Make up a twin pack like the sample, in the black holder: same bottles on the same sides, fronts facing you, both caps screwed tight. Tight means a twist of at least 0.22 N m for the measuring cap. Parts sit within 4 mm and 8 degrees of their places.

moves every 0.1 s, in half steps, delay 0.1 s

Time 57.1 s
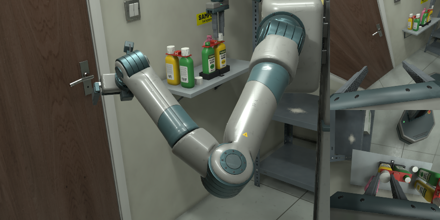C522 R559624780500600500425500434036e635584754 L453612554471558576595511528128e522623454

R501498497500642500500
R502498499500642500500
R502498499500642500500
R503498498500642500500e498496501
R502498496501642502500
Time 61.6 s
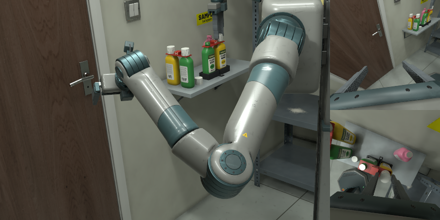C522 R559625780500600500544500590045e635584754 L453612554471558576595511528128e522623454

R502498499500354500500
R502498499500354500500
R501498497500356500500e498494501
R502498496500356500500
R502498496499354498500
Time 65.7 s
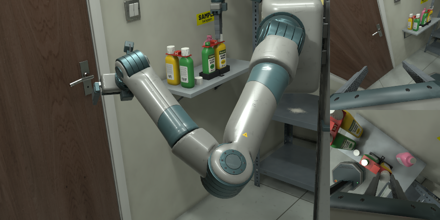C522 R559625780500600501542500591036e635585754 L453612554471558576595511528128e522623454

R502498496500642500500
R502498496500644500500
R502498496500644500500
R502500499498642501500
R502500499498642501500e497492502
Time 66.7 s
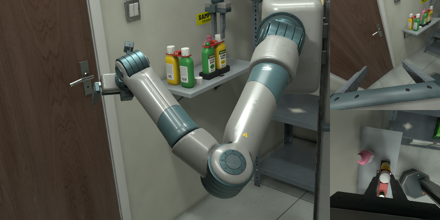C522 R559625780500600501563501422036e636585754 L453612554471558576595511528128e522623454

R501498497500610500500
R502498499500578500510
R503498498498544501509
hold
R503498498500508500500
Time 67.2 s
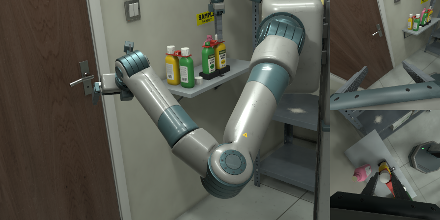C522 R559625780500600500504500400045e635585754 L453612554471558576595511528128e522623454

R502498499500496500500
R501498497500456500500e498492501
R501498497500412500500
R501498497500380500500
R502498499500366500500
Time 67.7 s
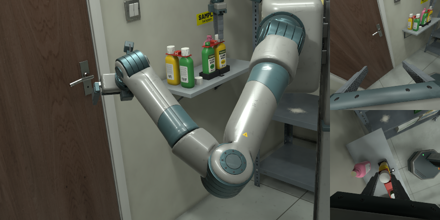C522 R559625780500600500531500405045e635585754 L453612554471558576595511528128e522623454

R502498499500362500500
R502498499500360500500e498496501
R502498499500360500500
R502498499500360500500
R501498497500360500500
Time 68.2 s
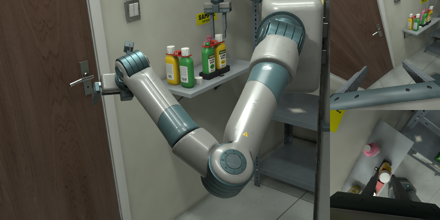C522 R559626780500600500596500473045e635585754 L453612554471558576595511528128e522623454

R501498497501360502500e504494500
R501496497501358502500
R503496498500358500500
R502496499500360500500
R502498499500360500500
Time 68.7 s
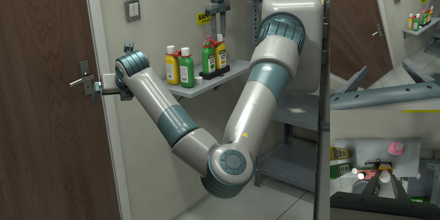C522 R559625780500600500575500566045e636584754 L453612554471558576595511528128e522623454

R502498499500360500500
R502498499500360500500
R502498499500360500500
R501498497500360500500e498496501
R502498496500358500500
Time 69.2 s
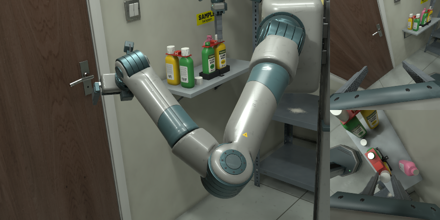C522 R559625780500600500485500599045e635585754 L453612554471558576595511528128e522623454

R502498496500358500500
R502498499500360500500
R502498499500360500500e498494501
R502498499500360500500
R502498499500366500500
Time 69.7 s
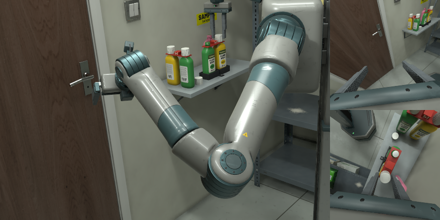C522 R559626780500600500409500541045e635585754 L453612554471558576595511528128e522623454

R502498499500404500500
R502498499500446500500
hold
hold
hold
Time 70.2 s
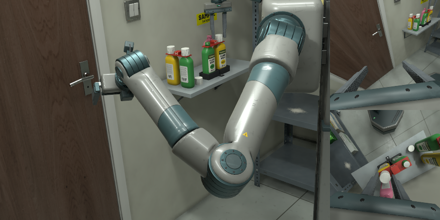C522 R559626780500600500401500489045e635585754 L453612554471558576595511528128e522623454

hold
R502496496500500500460
R502496496500500500460
R501496497500500500490
R501496497500500500490
R501498497500522500490
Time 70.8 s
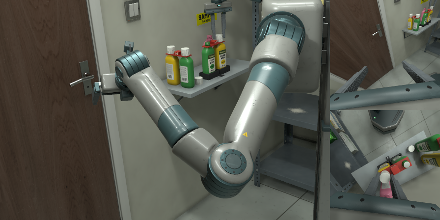C522 R559626780500600500401500489036e635585754 L453612554471558576595511528128e522623454

R503498498500562500500
R503498498500600500500
R503498498500620500500e498496501
R502498496500628500500
R502498496500630500500
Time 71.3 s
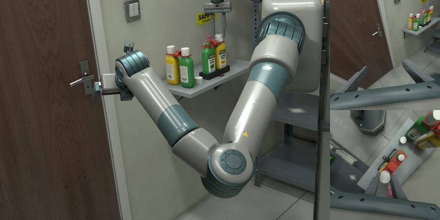C522 R559626780500600500406500533036e635585754 L453612554471558576595511528128e522623454

R503498498500632500500
R502498499500632500500
R502498499500632500500e497494502
R503498498500632500500
R502498496500632500500
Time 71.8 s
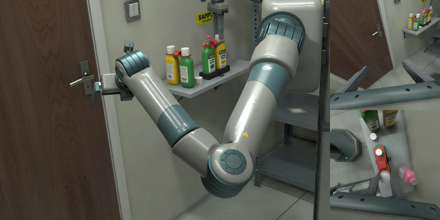C522 R559626780500600500470500596036e635585754 L453612554471558576595511528128e522623454

R502498496500632500500
R502498496500632500500
R503498498500632500500e497492502
R503498498499630498500
R502498496499630498500
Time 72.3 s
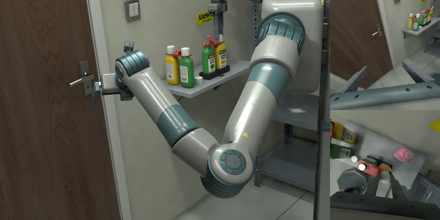C522 R559626780499600501560500580036e636585754 L453612554471558576595511528128e522623454

R501498497500614500500
R501498497500582500500
R502498499500552500500
R503498498500536500500
R503498498500528500500
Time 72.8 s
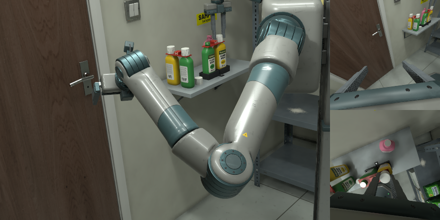C522 R559626780500600500598500522036e635585754 L453612554471558576595511528128e522623454

R503498498500526500500
R501498497500526500500
R501498497500526500500
R501498497499526498500
R501498497499526498500
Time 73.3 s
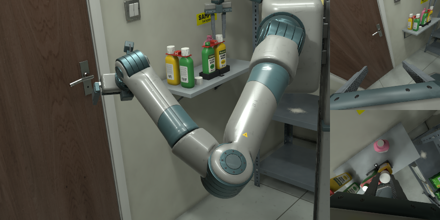C522 R559626780499600500600501502036e636585754 L453612554471558576595511528128e522623454

R501498497499526498500
R502498496500526500500
R502498496502526499500
R502498496500528500500
R501498497500500500500
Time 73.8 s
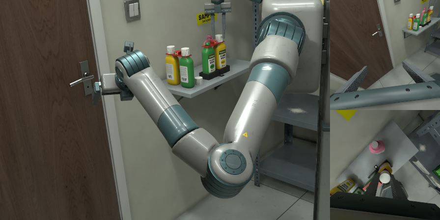C522 R559626780499600500599501485036e635586754 L453612554471558576595511528128e522623454

hold
hold
hold
hold
hold
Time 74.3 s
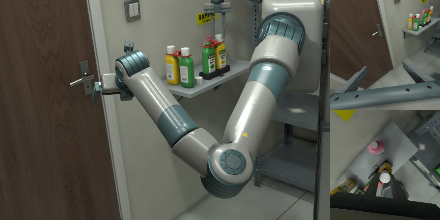C522 R559626780500600500599500484036e635586754 L453612554471558576595511528128e522623454

R502498496500504500500
R502498496500508500500
R503498498500512500500
R502498499500512500500
hold
R502498499500508500500
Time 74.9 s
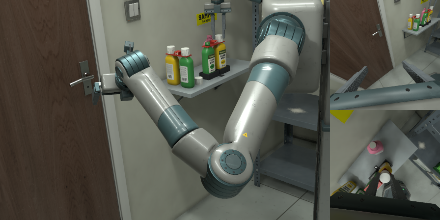C522 R559626780500600500598500480036e635586754 L453612554471558576595511528128e522623454

hold
hold
hold
R501496497500510500500
R501496497500516500500
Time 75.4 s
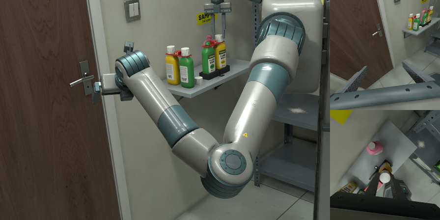C522 R559626780500600500597500477036e635586754 L453612554471558576595511528128e522623454

R502496499500520500500
R502496499501518502500
R503496498501512502500
R502498496500510500500
hold
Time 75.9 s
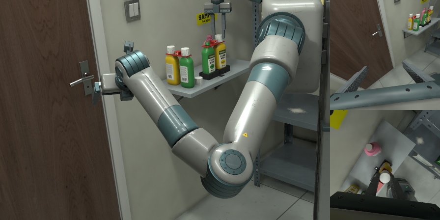C522 R559626780500600500595500468036e635586754 L453612554471558576595511528128e522623454

hold
hold
hold
R502498499500502500514
hold
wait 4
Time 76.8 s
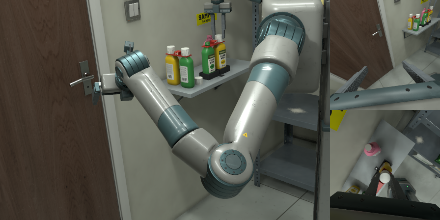C522 R559626780500600500594500466036e635586754 L453612554471558576595511528128e522623454

hold
hold
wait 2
R502470496
R499446491503496501503
R490442462511478498500
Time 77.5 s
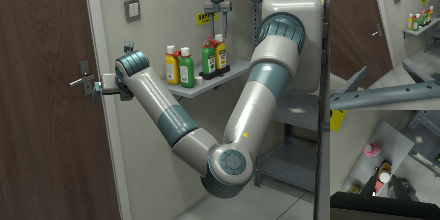C522 R559624780500600500594500465050e635586754 L453612554471558576595511528128e522623454

R479458427519454496500
R471476401526436497500
R466486388529428497503
R463490383530426499500
R460492382529424502500
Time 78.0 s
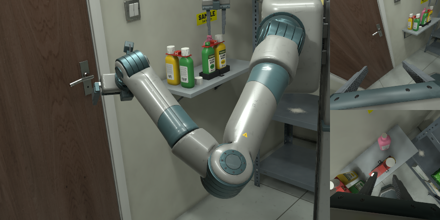C522 R553617764498599516600502500056e633583755 L453612554471558576595511528128e522623454

R457492382529424506500
R457496382528424509504
R456508396526424513500
R456526415523424517500e517514497
R458550451518426520500
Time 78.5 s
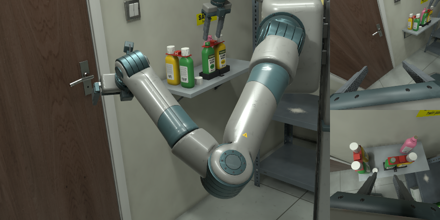C522 R544617741481593532586500552060e630579756 L453612553471558576595511528128e522623454

R471548478509446516500
R485530495503470510500
hold
hold
hold
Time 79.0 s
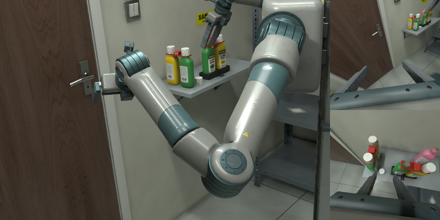C522 R540624737465589529567502574060e636587753 L453612554471558576595511528128e522623454

hold
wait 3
R503500501
hold
hold
hold
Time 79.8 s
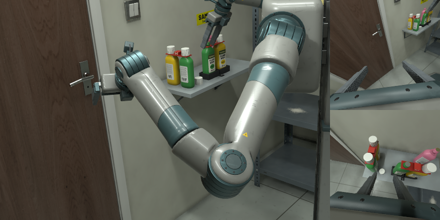C522 R540624737465589529567503574060e637588753 L453612553471558576595511528128e522623455

R495520503505486504503
R486544508509470511500
R479574512514452517500e575588454
R474594515516440523500e594602434
R471606514517432525500
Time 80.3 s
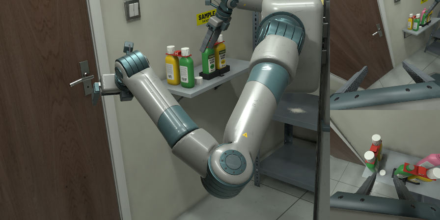C522 R537630738457586527557503582063e643595750 L453612553471558576595511528128e522623454

R470608513516432528500
R474594511512440525500
R480574509509452523500
R488544507506470515500
R495522503503484510500
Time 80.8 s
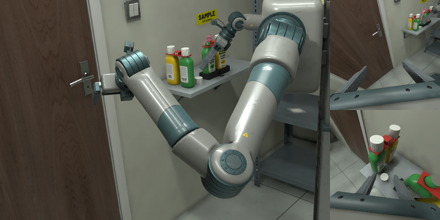C522 R531650741435576510516501599063e659611737 L453612553471558576595511528128e522623454

R500506500
hold
hold
hold
R496516500e494496506
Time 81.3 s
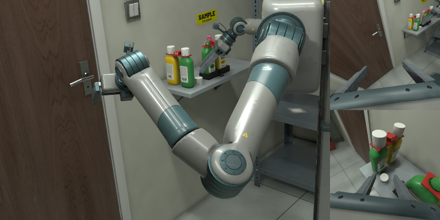C522 R531653741432573506509500600063e661613735 L453612553471558576595511528128e522623455

R491534501e491496508
R487546501e484502509
R485550502
R487544501
R491536501
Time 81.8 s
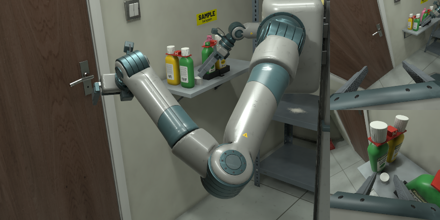C522 R528660741432573506509500600063e659613736 L453612554471558576595511528128e522623455

R495520499500500500500
R499510498
hold
hold
hold
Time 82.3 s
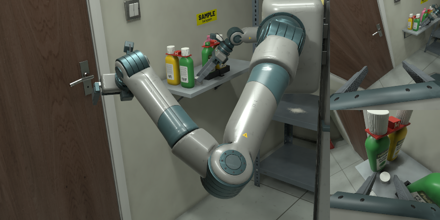C522 R527665742432573506509500600063e658615736 L453612553471558576595511528128e522623454

R502498499500500500460
R502498499500500500460
R502498499500500500460
R502498499500500500490
R502494499500500500490
R502470499500500500490
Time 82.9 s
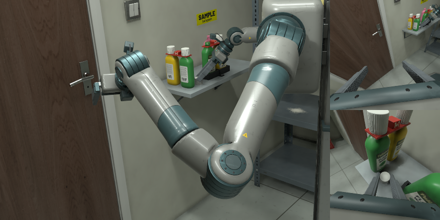C522 R527665742432573506509500600036e658615736 L453612553471558576595511528128e522623454

R502440499
R502406499e496468516
R502380499e491462521
R502364499e486460524
R503356501e478462526
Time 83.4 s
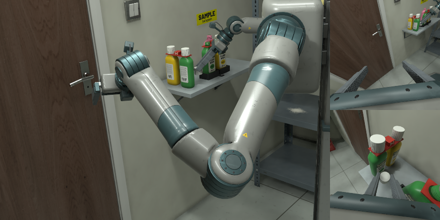C522 R527649742432573506509500600036e657611738 L453612554471558576595511528128e522623455

R507356505e480464525
R514360517
R533384546501500502500
R553412576
R569438596
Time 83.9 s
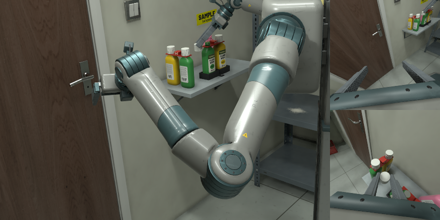C522 R530622746432573506509500600036e654605742 L453612553471558576595511528128e522623455

R573454603e521516481
R560482583e521512484
R542506557
R522516531
hold
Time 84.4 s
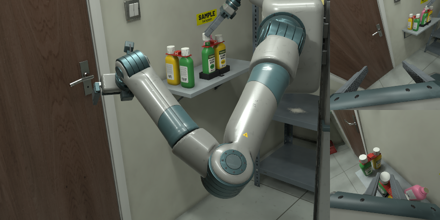C522 R541617763431573506509500600036e658609738 L453612554471558576595511528128e522623455

hold
hold
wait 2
R502502499
R502506499
R502508499
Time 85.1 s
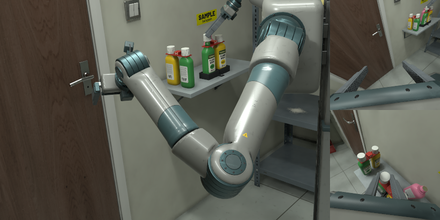C522 R542618764432573506509500600036e659610738 L453612554471558576595511528128e522623455

R502510499
R502510499
R502510499501500502500
R502510499
R503508498
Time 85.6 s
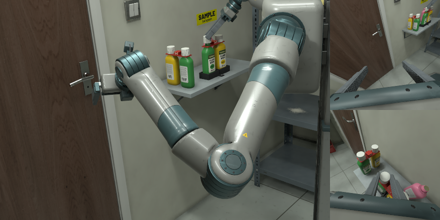C522 R542620764431573506509500600036e660611737 L453612554471558576595511528128e522623455

R503506498
hold
hold
hold
R502500499500500500516
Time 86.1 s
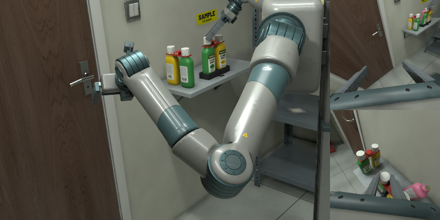C522 R542621764431572507509499600036e660612736 L453612553471558576595511528128e522623454

hold
R502498499
hold
R501498497500492496500
R498500497501480486500
R498502497502462471500
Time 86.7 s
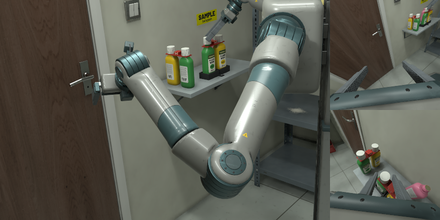C522 R542622764431572506508500600052e660611736 L453612554471558576595511528128e522623455

R495504496505444460497
R498502497508432454500
R501500495512426449500
R506498494518424451500
R507498496523424452500
